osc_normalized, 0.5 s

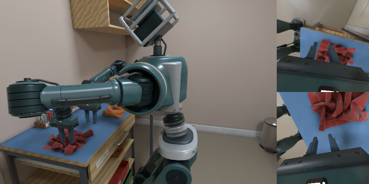R 412 -19 885, 3 -1 -100, 100 0 3, 34. L 408 191 884, 1 0 -100, 100 1 1, 35. Base. Camera -110 754 1303, 28 -92 -27, -96 -29 -2

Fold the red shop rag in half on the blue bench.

[0.026, 0.138, -0.143, -0.003, -0.017, -0.002, 0.38, 0.043, -0.081, -0.130, 0.001, -0.010, 0.001, 0.36, 0.000, 0.000, 0.000]
